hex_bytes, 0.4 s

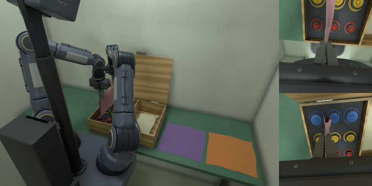R -163 602 1070, 0 100 0, 94 0 -33, 2. L -223 601 899, 0 100 0, 94 0 -33, 2. Base. Camera 846, 0 54 84, 100 0 0

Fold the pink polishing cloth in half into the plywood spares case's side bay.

7FD80A7FE800800800FBB7FD80B7FE800800800FBE7F72C4800
